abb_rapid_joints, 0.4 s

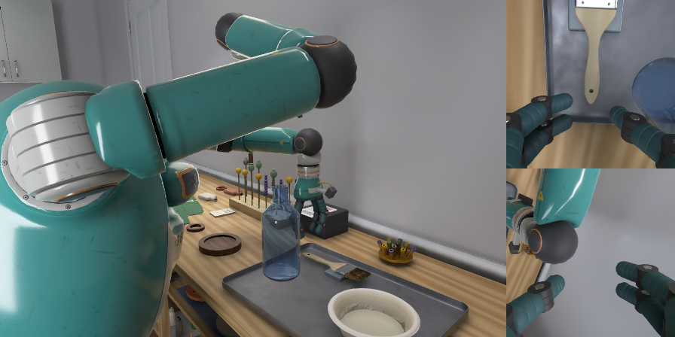R joints 117 20 -53 101 54 -97 47, 453 175 427, 71 34 -61, 30 64 71, 50, tips 0 -34 146, 12 33 147, -12 33 147. L joints 75 56 -58 101 -101 91 -95, 485 189 89, 1 -1 -100, -89 -45 0, 35, tips 0 27 146, 12 -25 147, -12 -25 147. Torso joints 458. Base. Camera 160 -648 447, 21 96 -21, 98 -22 -3
T_ROB_R: MoveAbsJ [116.8,19.9,-52.7,101.1,53.8,-97.0,46.9], vmax, fine, tool0;
T_ROB_R: g_MoveTo 49.6;
T_ROB_R: Set_thumb [0.0,-34.1,145.8];
T_ROB_R: Set_index [11.5,32.5,146.7];
T_ROB_R: Set_middle [-11.5,32.5,146.7];
T_ROB_L: MoveAbsJ [75.2,56.0,-58.0,100.6,-101.1,91.4,-95.0], vmax, fine, tool0;
T_ROB_L: g_MoveTo 35.5;
T_ROB_L: Set_thumb [0.0,27.1,145.7];
T_ROB_L: Set_index [11.5,-25.4,146.8];
T_ROB_L: Set_middle [-11.5,-25.4,146.8];
Set_torso [457.8];
Set_base [0.0,0.0,0.0];

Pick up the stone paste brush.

T_ROB_R: g_MoveTo 49.8;
T_ROB_R: Set_thumb [0.0,-34.4,145.8];
T_ROB_R: Set_index [11.5,32.9,146.8];
T_ROB_R: Set_middle [-11.5,32.9,146.8];
T_ROB_L: MoveAbsJ [70.7,52.9,-60.5,96.6,-106.0,84.7,-97.1], vmax, fine, tool0;
T_ROB_L: Set_thumb [0.0,27.0,146.0];
T_ROB_L: Set_index [11.5,-25.8,146.9];
T_ROB_L: Set_middle [-11.5,-25.8,146.9];
Set_base [-0.1,0.2,0.0];
